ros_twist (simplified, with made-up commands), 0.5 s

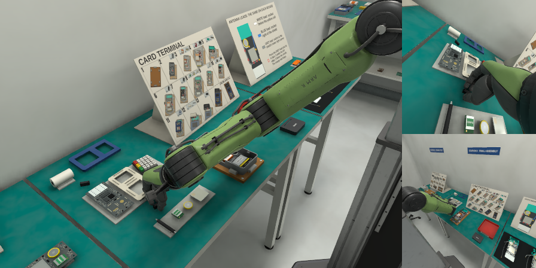R 394 -503 836, -1 -4 -100, -22 -97 4, 13, tips 14 33 125, 24 61 126, 6 61 125, -10 40 66. Base. Camera 758 -57 1443, -63 -52 -57, -64 77 0

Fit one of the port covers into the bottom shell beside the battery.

twist: {linear: {x: 0.000, y: 0.000, z: 0.001}, angular: {x: 0.00, y: 0.00, z: 0.00}}
gripper: {position: 0.003}
thumb: {thumb_x: 0.001, thumb_y: 0.010, thumb_z: -0.001}
index: {index_x: -0.001, index_y: -0.013, index_z: 0.001}
middle: {middle_x: 0.000, middle_y: -0.010, middle_z: 0.001}
ring: {ring_x: 0.000, ring_y: 0.000, ring_z: 0.000}
cmd_vel: {linear: {x: 0.000, y: 0.000}, angular: {z: 0.000}}
